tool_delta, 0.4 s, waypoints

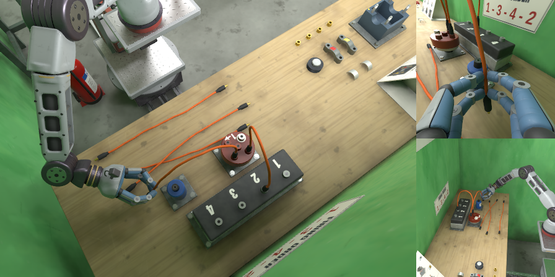R -180 833 139, 88 44 -17, -11 -16 -98, 2, tips 19 -9 143, 18 9 144, -18 9 144, -18 -8 144. Base. Camera 926, -2 94 34, 100 2 0

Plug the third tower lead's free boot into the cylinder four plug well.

R616551567499508512498t500539469i500448446m500448448r500551447 B500500500
